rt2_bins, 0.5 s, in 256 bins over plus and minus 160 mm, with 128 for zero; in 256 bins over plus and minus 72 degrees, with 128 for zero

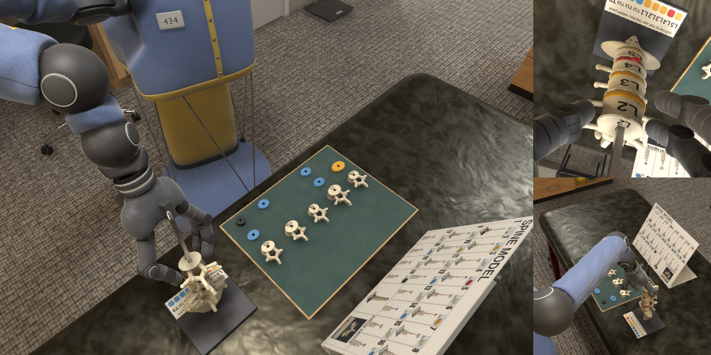R 767 -215 929, 36 14 -92, -56 83 -10, 53, tips 0 -38 177, 15 40 178, -15 35 179. Base. Camera 1097 -186 1551, -56 23 -79, 41 91 -3

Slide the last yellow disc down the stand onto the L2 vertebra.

0 128 128 128 128 128 128 154 128 127 128 128 128 128 128 131 127 128 128 128
